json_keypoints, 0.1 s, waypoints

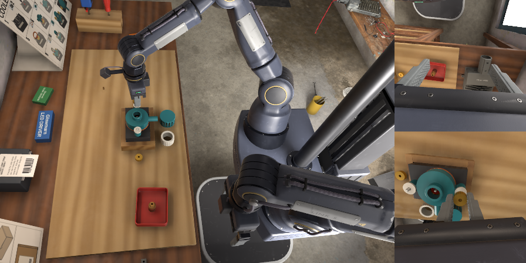R 515 -255 140, -1 0 -100, 18 -98 -1, 24. L 296 217 299, 0 0 -100, 0 100 0, 110. Base. Camera 491 411 1013, -17 -51 -84, -99 12 12
{"right": {"points": [515.3, -255.8, 259.7, 510.5, -233.7, 139.9, 518.6, -276.7, 139.6]}, "left": {"points": [296.4, 216.7, 419.1, 296.2, 281.7, 299.2, 296.2, 151.7, 299.1]}, "base": [0.0, 0.0, 0.000]}

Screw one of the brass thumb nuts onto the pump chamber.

{"right": {"points": [515.3, -257.4, 253.0, 512.7, -246.8, 133.0, 516.4, -266.9, 132.9]}, "left": {"points": [296.5, 217.4, 418.9, 296.4, 282.4, 298.9, 296.4, 152.4, 298.9]}, "base": [0.0, 0.1, 0.000]}
